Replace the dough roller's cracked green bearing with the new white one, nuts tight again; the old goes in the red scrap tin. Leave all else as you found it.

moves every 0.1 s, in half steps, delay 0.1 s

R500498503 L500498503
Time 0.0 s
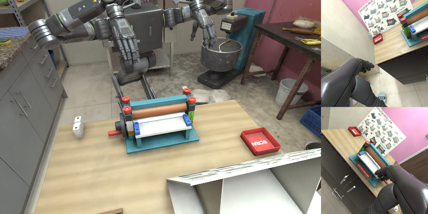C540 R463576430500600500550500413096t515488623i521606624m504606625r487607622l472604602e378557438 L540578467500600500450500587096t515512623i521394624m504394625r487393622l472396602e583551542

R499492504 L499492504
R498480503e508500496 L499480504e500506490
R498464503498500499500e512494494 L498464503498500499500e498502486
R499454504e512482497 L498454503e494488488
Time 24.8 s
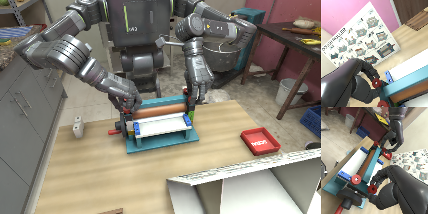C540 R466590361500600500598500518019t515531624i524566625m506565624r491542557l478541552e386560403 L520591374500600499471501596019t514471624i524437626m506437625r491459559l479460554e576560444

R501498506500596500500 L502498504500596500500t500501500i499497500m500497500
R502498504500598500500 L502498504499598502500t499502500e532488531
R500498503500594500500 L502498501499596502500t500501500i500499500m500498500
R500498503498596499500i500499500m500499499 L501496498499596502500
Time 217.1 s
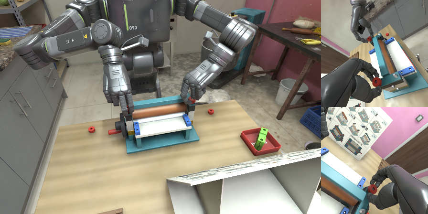C540 R466590363499600500536500407021t516531624i524567625m506568625r490541557l478541552e384561404 L521591374500600500588500547021t516470624i524433626m506435625r490459558l478461553e578560447

R497498500501402498500m500501500e465486514 L496498505500406500500
R500498500501404498500m500499500 L499498502500406500500i500499500m500499499
R500496500500404497500 L499498502499404502500
R500496500500402497500 L498496503499404502500t500501500r500500502l501500502
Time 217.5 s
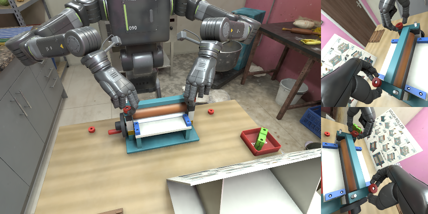C540 R466590362498600500589502454023t516531624i524569625m506569625r490541557l478541552e377559407 L521591374500600500536499593025t516472624i523431626m506433624r490459558l478461553e583559452

R500496500500402497500i499498500 L496496502500404500500i500501500m500500501r500500504l501500503
R502496501500414497500t499498500i499501500m501500500r500499509l501498507 L497498500500414500500t499498500i500506499m500502501r500501507l501500506
R502496501500452497500t500504499i499499500m500497499r500499508 L499498502500450500500t499497501m500504501
Rt500511497i499495499m500494498r500500503l501499503 L500498503501484498500t499501500i500502499m501500500l500500503
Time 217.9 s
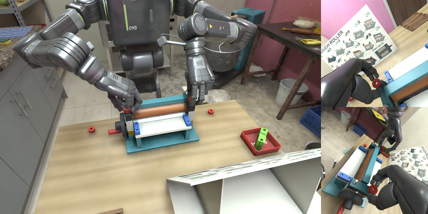C540 R466590362500600500599500517023t515530624i523568625m507569625r490540562l478539556e385560404 L520590374499600499473500596023t515472624i523434625m506434625r490460564l479461558e577560446

Rt501518494i499491498m499491497r500500497l501501498 Lt501495499i500502500m500501499
R502498504499514502500r500500497 L499498504501514498500t502488496i499505498m500504497r500500497l500500498
R500498503499552502500t501516495r500500497l501501498 L500500503500552500500t502481494i499509497m499508497
R500498503500584500500t501510497i500497499m500495498r500500497l500500498e446492522 L502500504500584500500t502484495i499509497r500500497l501500497
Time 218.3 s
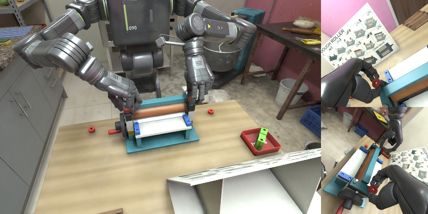C540 R466590362500600500599500510018t515533623i523565625m506566624r490540562l479540556e385560403 L520591374500600500480500598018t515469624i523436625m506436624r490460564l479461558e576560445

R500498503500596500500l500500498 L503498502500596500500t501483495i499509498r500500497l501499497
R500498503500596500500t501512496i500495499m500494498r500501497l500500498e476500512 L502498501500596500500t500485495m500507498e525488524
R500498503500596500500t501514496i499494499m500493498l500501498 L502498501500596503500t500485495i498511497r500500497l500499498
R500498503501596498500t502516495i499493498m500491497r500501498l500501498 L503498500500594503500t499484495m501508497r500500497l500500498
